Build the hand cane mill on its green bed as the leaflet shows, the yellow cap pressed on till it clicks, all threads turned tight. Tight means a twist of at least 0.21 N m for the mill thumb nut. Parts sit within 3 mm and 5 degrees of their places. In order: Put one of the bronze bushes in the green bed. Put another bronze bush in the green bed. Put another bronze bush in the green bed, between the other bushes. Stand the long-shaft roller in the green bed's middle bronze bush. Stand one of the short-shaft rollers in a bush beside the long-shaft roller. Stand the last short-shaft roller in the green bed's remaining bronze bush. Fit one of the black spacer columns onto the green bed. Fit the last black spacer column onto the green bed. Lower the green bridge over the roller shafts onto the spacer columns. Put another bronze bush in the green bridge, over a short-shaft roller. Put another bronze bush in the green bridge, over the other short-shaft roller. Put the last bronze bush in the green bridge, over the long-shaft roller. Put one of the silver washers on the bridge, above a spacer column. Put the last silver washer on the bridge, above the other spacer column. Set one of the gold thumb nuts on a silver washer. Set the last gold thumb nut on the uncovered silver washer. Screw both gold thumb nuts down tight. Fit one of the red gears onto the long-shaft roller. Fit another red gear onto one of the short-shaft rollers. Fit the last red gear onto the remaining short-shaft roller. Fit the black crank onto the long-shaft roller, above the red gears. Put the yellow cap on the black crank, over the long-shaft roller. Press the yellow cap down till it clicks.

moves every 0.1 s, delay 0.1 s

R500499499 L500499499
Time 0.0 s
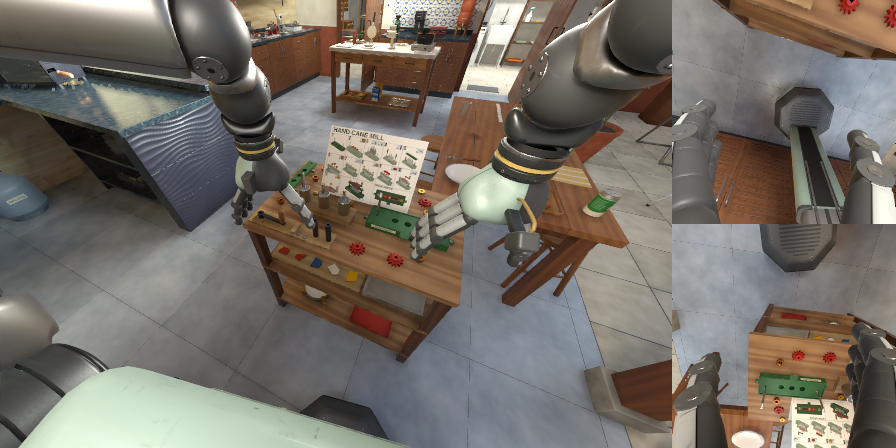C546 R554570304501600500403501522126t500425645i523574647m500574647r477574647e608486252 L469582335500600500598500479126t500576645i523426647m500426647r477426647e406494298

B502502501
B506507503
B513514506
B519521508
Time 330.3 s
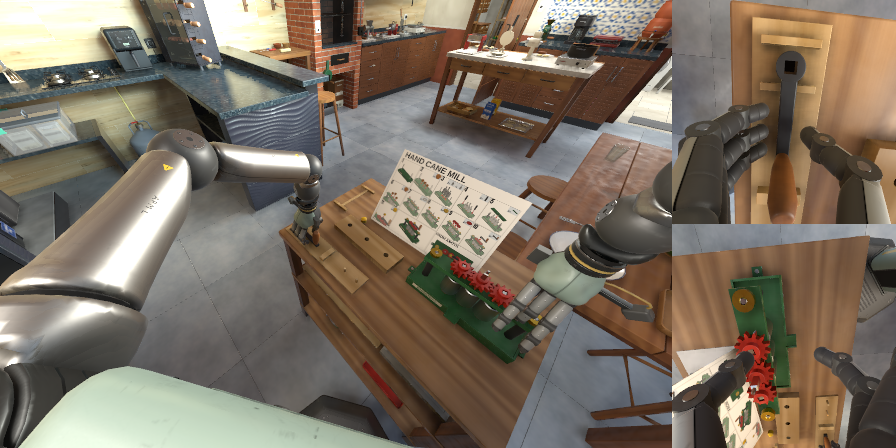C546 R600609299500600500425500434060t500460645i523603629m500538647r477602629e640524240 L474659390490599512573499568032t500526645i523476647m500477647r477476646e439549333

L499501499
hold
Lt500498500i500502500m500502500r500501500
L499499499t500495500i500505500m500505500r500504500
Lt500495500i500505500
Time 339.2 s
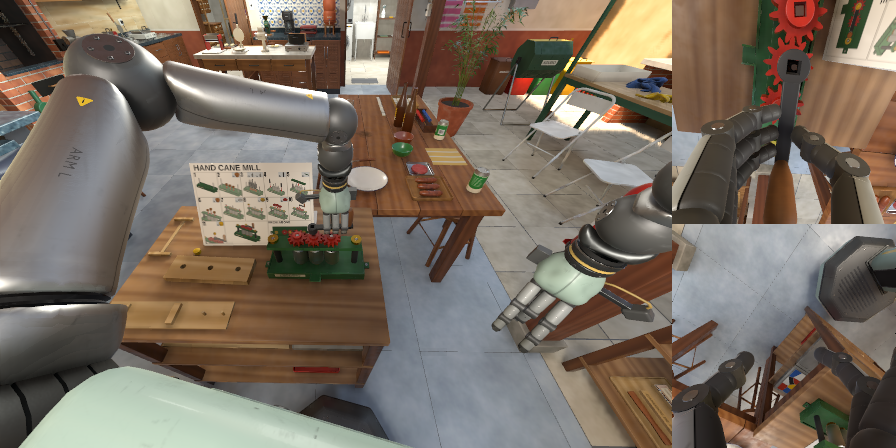C546 R600609299500600500425500434060t500460645i523603629m500538647r477602629e640524240 L500616362498600507492493599010t500516645i523489646m500488646r477487646e438519326

L499503498500502499500
L499508497500504499500
L499510497500504500500
L499509498
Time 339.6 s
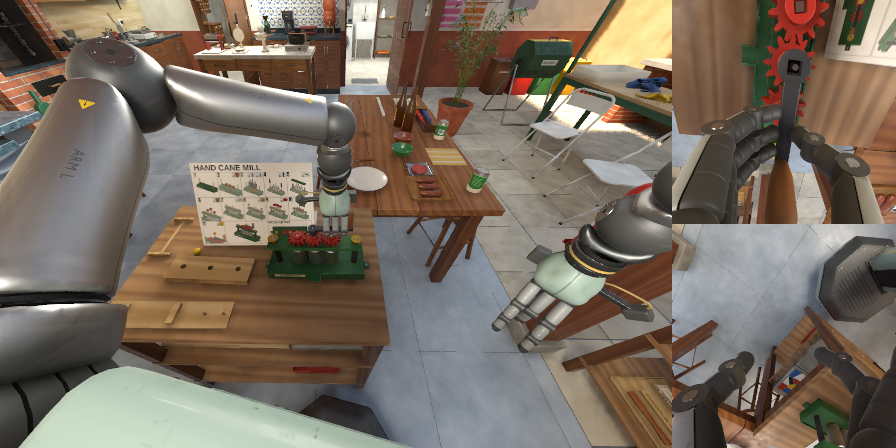C546 R600609299500600500425500434060t500460645i523603629m500538647r477602629e640524240 L500619361499600507496493600010t500516645i523489646m500488646r477487646e437520327

L498506498
Li500513495
hold
hold
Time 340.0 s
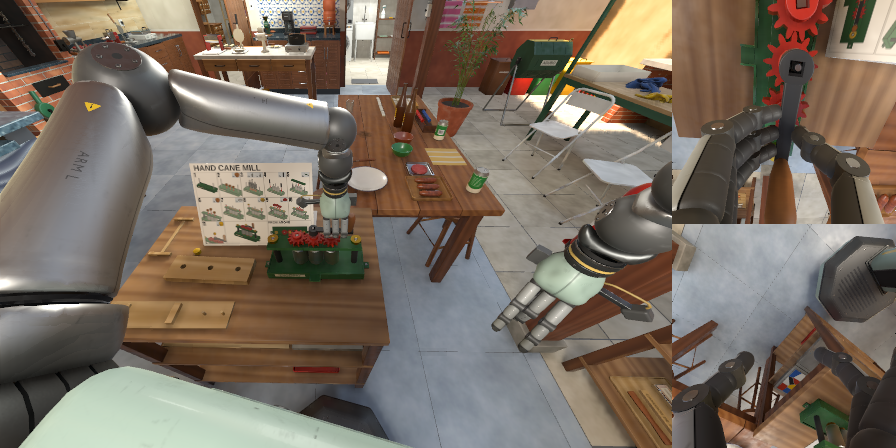C546 R600609300500600500425500434060t500460645i523603629m500538647r477602629e640524241 L500619361499600507497493600010t500516645i523489645m500488646r477487646e437521327

Lt500483493i500510497m500511496r500508497
Lt500493498i500504499m500504499r500503499
Lt500501500i500500499m500499500r500499500
Li500499500
Lm500499500r500499500
Lt500500499i500499500m500499500r500499500
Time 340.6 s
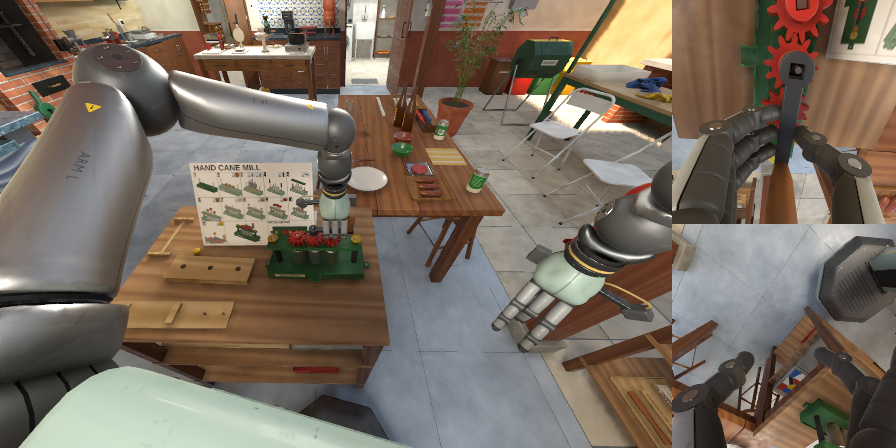C546 R600609300500600500425500434060t500460645i523603629m500538647r477602629e640524240 L500620361499600507497493600014t500518646i523488646m500486646r477485646e437521327

Lt500502500i500498500m500497500r500497500
Lt500506499i500492500m500493500r500494500
Lt500507499i500492500m500493500r500494500
Lt500504499
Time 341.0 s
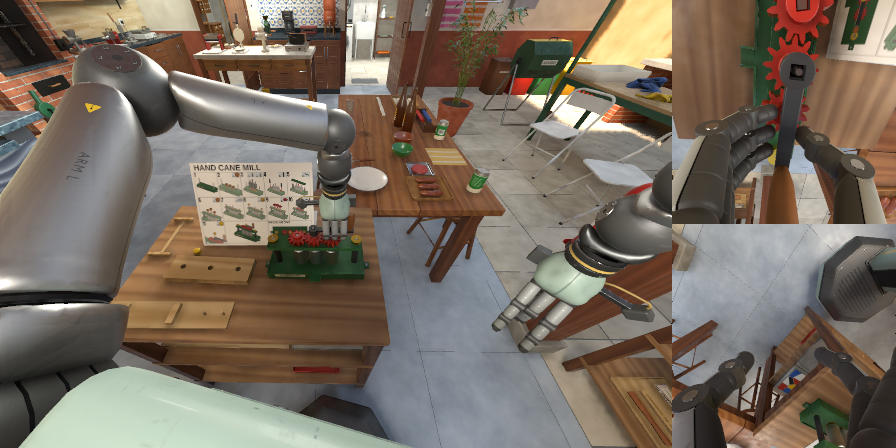C546 R600609299500600500425500434060t500460645i523603629m500538647r477602629e640524240 L500620361499600507497493600021t500521645i523483646m500482646r477481646e437521327

Li500496500
Li500498500
L499498499i500499501
L499491499t500500501
L499483499
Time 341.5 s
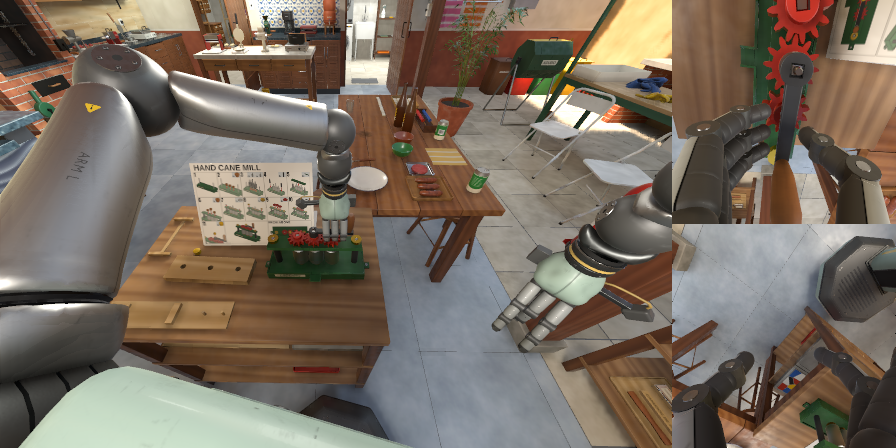C546 R600609299500600500425500434060t500460645i523603629m500538647r477602629e640524240 L500620361499600507497493600028t500524644i523478646m500479646r477478646e437521327

L499485499
hold
hold
hold
